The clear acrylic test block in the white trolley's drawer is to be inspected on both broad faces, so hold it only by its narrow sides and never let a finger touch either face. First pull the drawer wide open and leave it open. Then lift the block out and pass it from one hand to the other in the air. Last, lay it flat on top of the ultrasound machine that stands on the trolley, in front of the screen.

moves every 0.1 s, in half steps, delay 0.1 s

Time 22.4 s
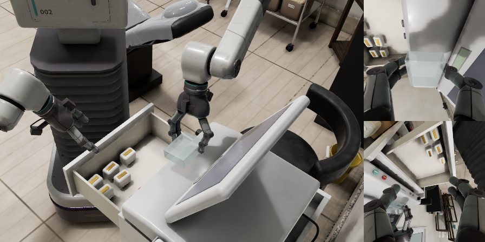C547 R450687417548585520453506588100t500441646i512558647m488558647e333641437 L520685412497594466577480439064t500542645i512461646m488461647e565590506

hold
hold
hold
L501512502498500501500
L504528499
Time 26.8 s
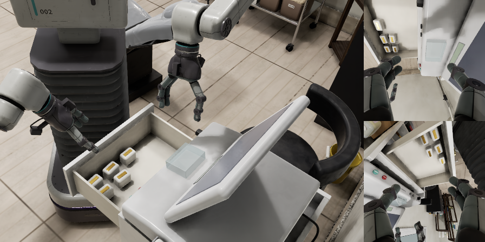C547 R450687417548585520453506588100t500441646i512558647m488558647e333641437 L512667426496593464577480439095t500557646i512445647m488445647e569594521

hold
hold
hold
hold
hold
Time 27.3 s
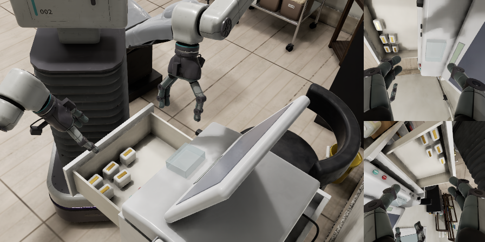C547 R450687417548585520453506588100t500441646i512558647m488558647e333641437 L512667426496593464577480439095t500557646i512445647m488445647e569594521

done
